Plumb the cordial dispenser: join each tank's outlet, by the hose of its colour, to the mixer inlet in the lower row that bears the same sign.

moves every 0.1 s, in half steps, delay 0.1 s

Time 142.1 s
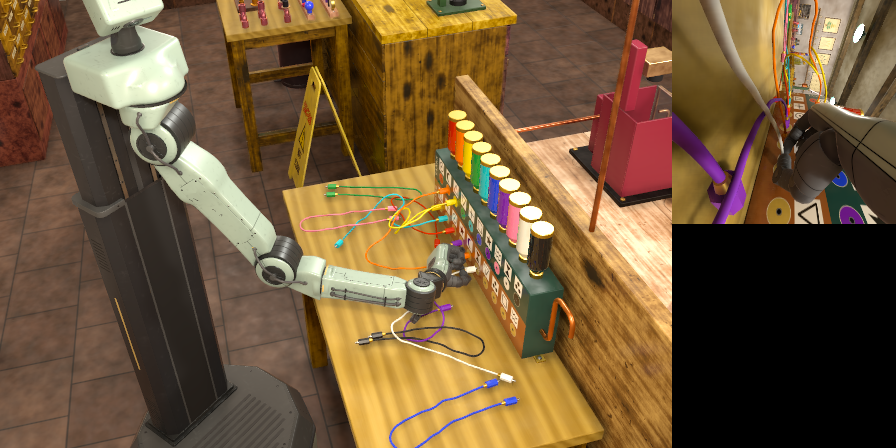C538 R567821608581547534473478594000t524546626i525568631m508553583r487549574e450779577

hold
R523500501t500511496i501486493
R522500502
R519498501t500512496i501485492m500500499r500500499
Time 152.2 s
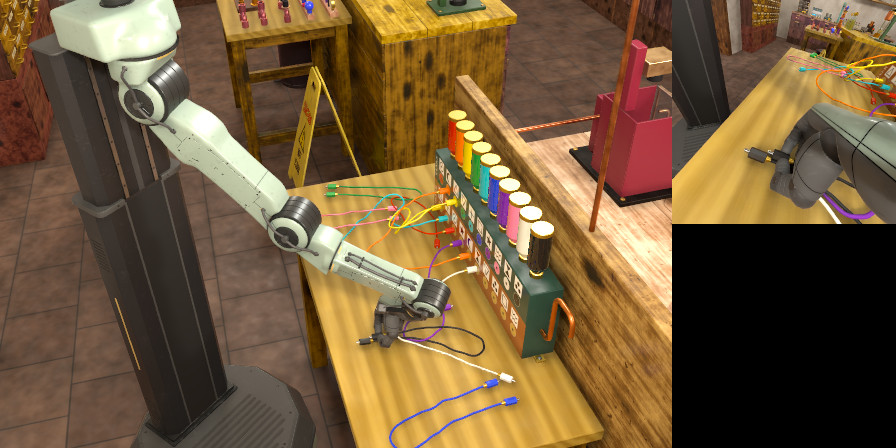C538 R507832561466593488485507599002t523538627i525566630m508552584r487549575e463742564

R497492504t502521490i504480487m500500496r500501497
R499478503
R500460500t502522489i505479486m500500496r500501497
R499450498
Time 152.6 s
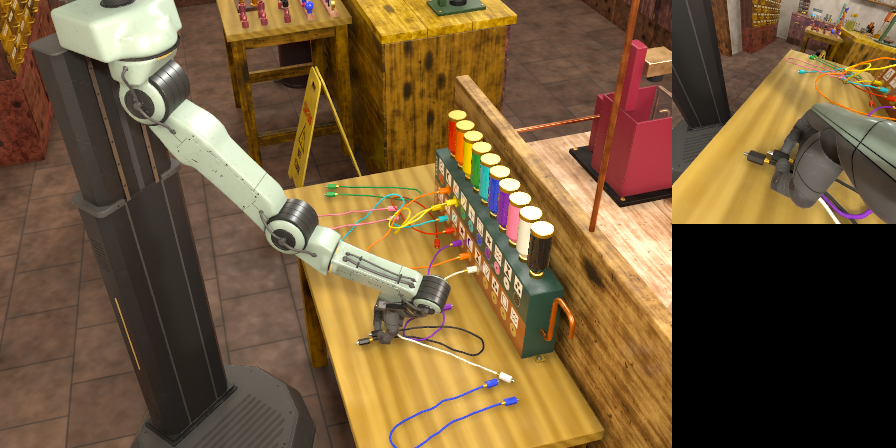C538 R507828562465593488485507599001t523539628i525566631m508552580r487550571e461744565

R497466499m500501497r500501497
hold
R500498500
Rm500501499r500501499
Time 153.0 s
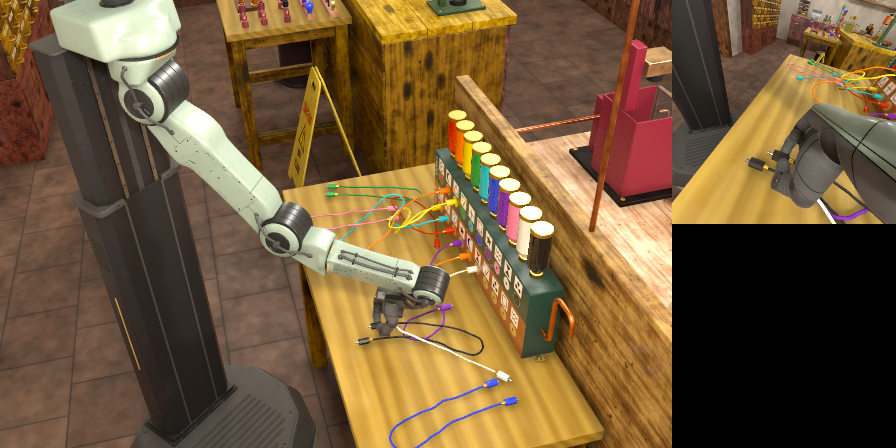C538 R507822562466593489485507599001t523539628i525566631m508553576r487551568e457747566

hold
hold
R503496501
R507490501500502500500
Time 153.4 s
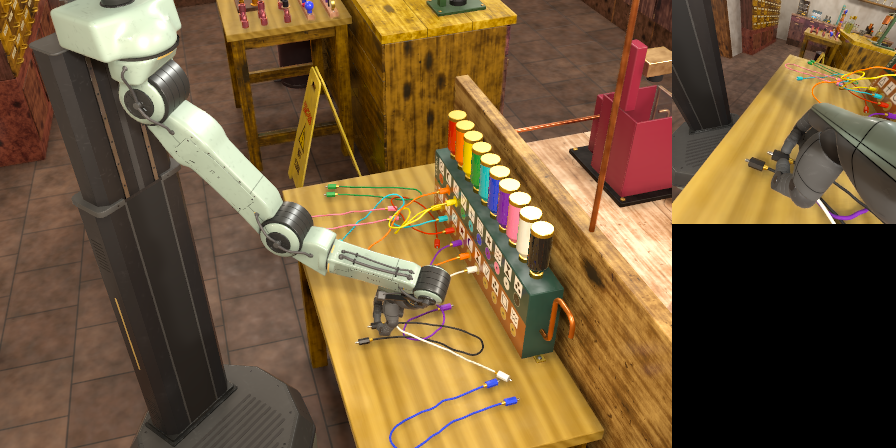C538 R507822562465593489485507599002t523539628i525566631m508554575r487551567e458747566

R513486502500510500500
R517484502500518500500
R520482503500528500500
R522482502500536500500
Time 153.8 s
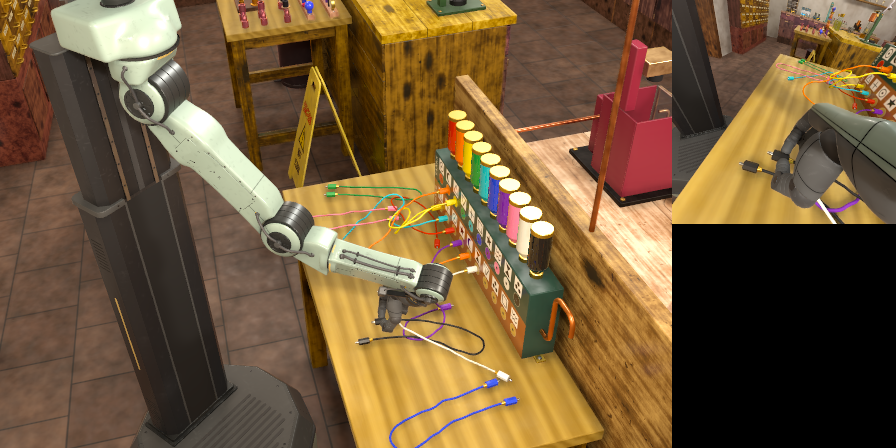C538 R510819562464593492495507600002t523539628i525566631m508554575r487551567e458746565

R523482503500538500500
R523484503500538500500
R523486503500538500500
R525488504499538498500
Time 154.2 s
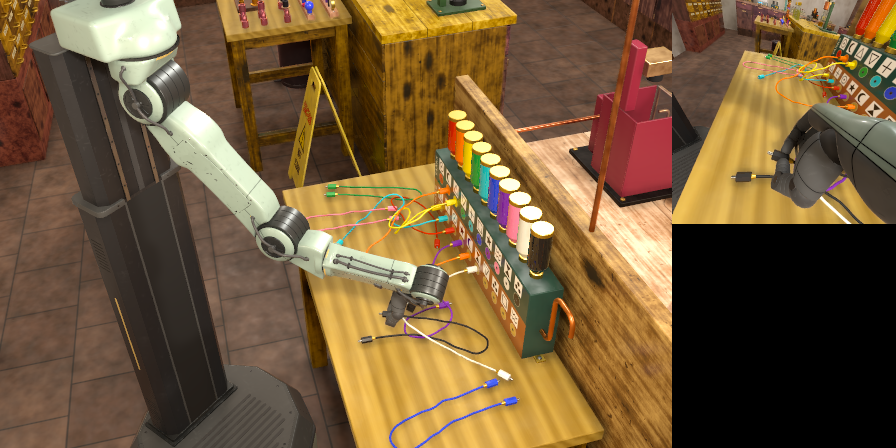C538 R515815564463593502524507597002t523539628i525566631m508554575r487551567e456748564

R525488504499538498500
R525492504500538500500
R527492503500538500500
R527494503500538500500
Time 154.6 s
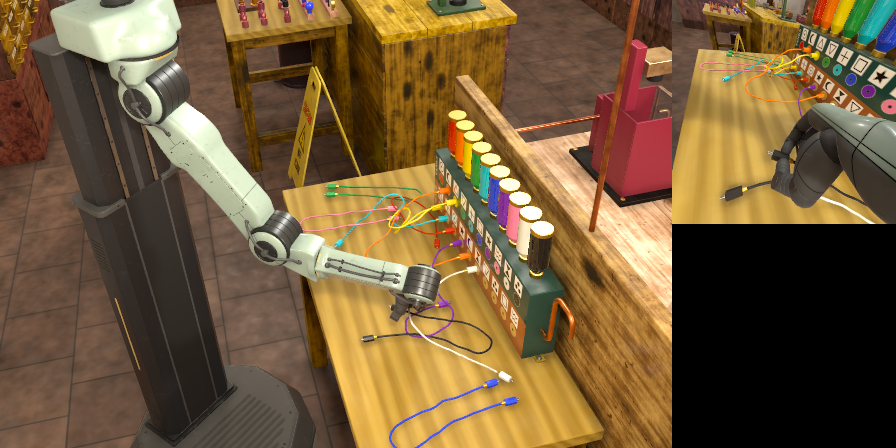C538 R521813565465593512551508586002t523539628i525566631m508554575r487551567e451750564

R526496506500538500500
R526498506499538498500
R526498506499538498500
R526500506500538500500
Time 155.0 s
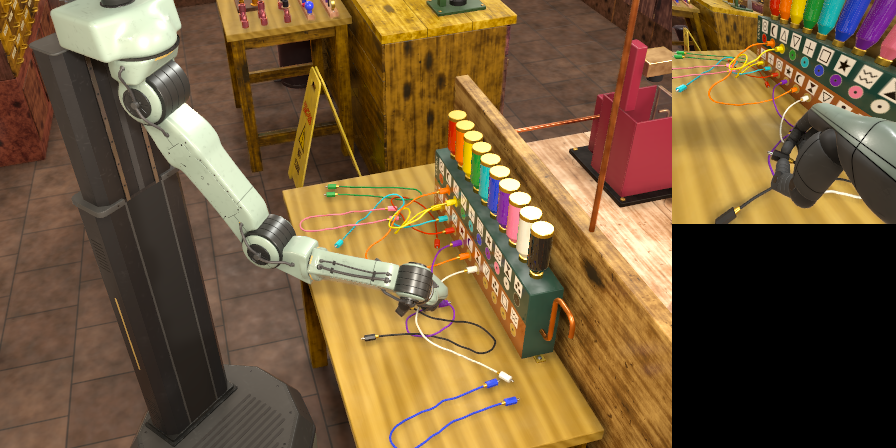C538 R527812566470593522574508567002t523539628i525566631m508554575r487551567e447754565

R526500506500536500500
R526502506498536501500
R528502505498538501500
R525504504499538498500
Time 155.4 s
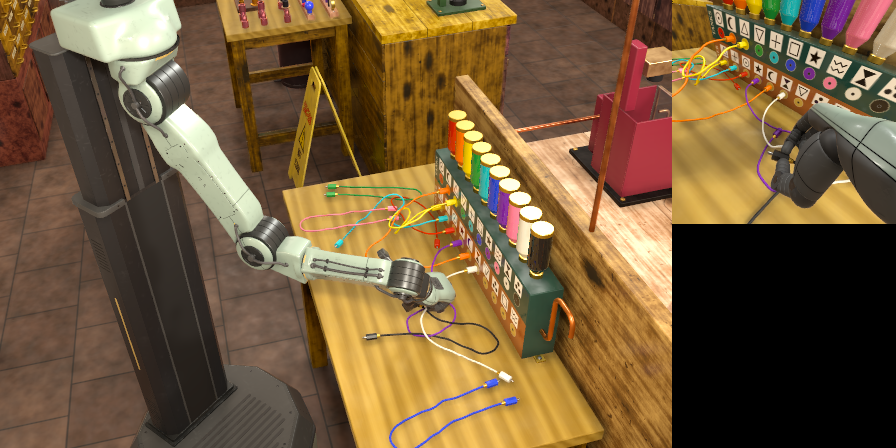C538 R533812568476593529590509543002t523539628i525566631m508554575r487551567e443756568

R525504504499538498500
R525506507500538500500
R527506508500538500500
R525508507500538500500
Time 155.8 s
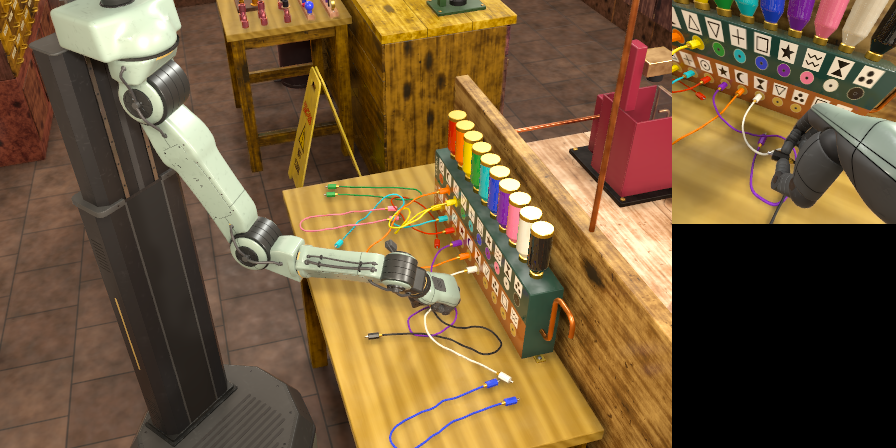C538 R540813569486593535598510515002t523539628i525566631m508554575r487551567e439759571

R525506507499538498500
R525508507497538499500
R525508507498538501500
R526508506500538500500
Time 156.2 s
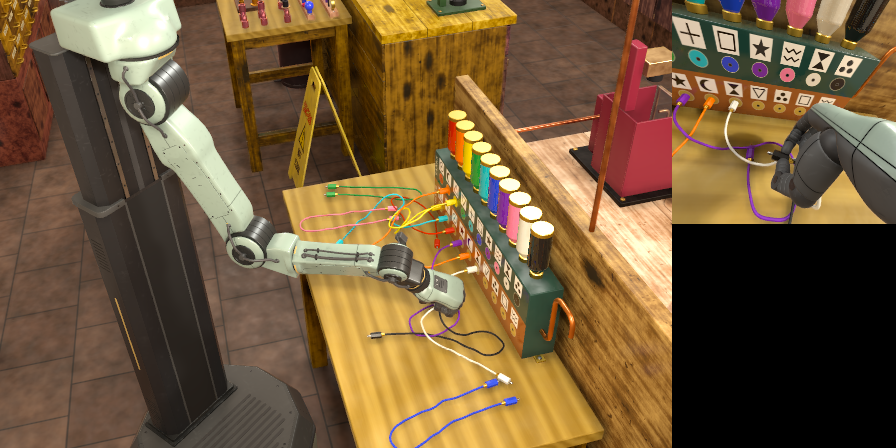C538 R546815571496593537598510486002t523539628i525566631m508554575r487551567e435762575

R526510506500538500500
R525510507500538500500
R523508508500538500500
R525508507499538498500
